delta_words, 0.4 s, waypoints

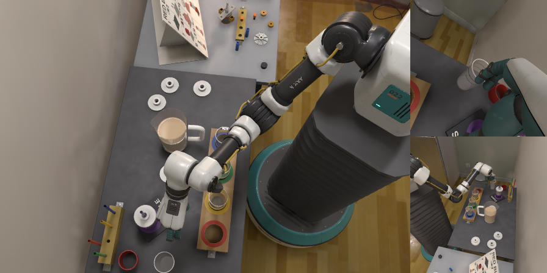R -74 1108 158, 1 100 0, -27 0 -96, 76, tips 15 1 125, 24 92 126, 6 92 125, -10 40 66, -21 39 59. Base. Camera 1275, 0 93 36, 100 0 0

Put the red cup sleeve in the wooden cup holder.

R left 1 down 1 near 1 tipaway 0 open 1t500500500i500500500m500500500l500500500 B576545500
